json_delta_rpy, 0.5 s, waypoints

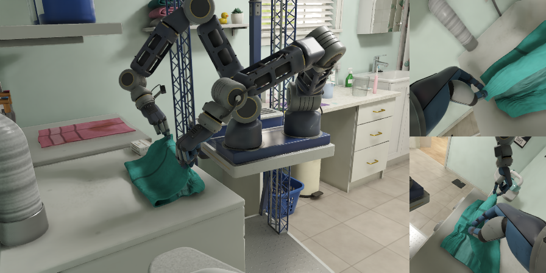R 222 -432 108, -1 31 -95, 100 5 0, 0, tips 13 33 103, 13 48 105, 6 38 53, -8 36 47. L 459 -442 96, -18 -3 -98, -14 99 0, 0, tips 14 -32 103, 14 -48 104, 5 -37 53, -9 -36 47. Camera 1203 -679 427, -89 34 -31, 38 93 -5

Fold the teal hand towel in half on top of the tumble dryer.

{"right": {"position": {"x": -5.5, "y": 23.8, "z": -54.0}, "rotation": {"roll": 0.1, "pitch": 0.0, "yaw": 0.2}, "thumb": {"thumb_x": -0.1, "thumb_y": 5.9, "thumb_z": -2.0}, "index": {"index_x": 1.0, "index_y": -7.4, "index_z": -2.6}, "middle": {"middle_x": -0.1, "middle_y": -0.7, "middle_z": 0.7}, "ring": {"ring_x": 0.0, "ring_y": -0.7, "ring_z": 0.5}}, "left": {"position": {"x": -3.7, "y": 23.0, "z": -36.0}, "rotation": {"roll": 0.1, "pitch": 0.0, "yaw": 0.0}, "thumb": {"thumb_x": -0.1, "thumb_y": -5.5, "thumb_z": -1.9}, "index": {"index_x": 0.3, "index_y": 4.7, "index_z": -1.2}, "middle": {"middle_x": 0.0, "middle_y": -0.1, "middle_z": 0.2}, "ring": {"ring_x": 0.0, "ring_y": 0.7, "ring_z": 0.2}}}
